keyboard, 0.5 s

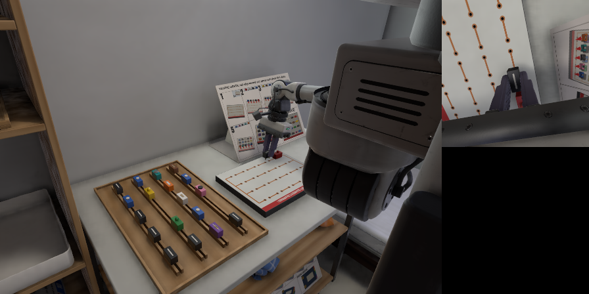R 179 458 876, -15 98 -12, -61 0 79, 17. Base. Camera 522, 1 45 89, 100 -2 0

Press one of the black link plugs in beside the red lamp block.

> d1 f10 x17
